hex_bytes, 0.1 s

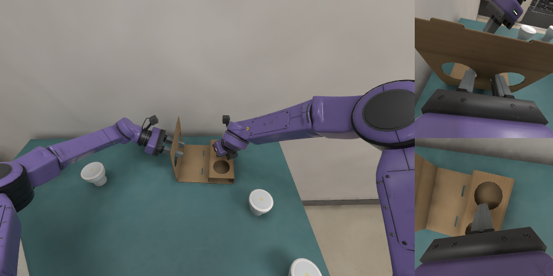R 58 582 461, -16 90 40, 93 0 37, 0. L -106 558 458, 89 46 -3, -4 0 -100, 37. Base. Camera 641, 0 73 68, 100 0 0

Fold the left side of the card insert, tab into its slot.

800800800800800800FFF80980182580F73E80DB18800800800
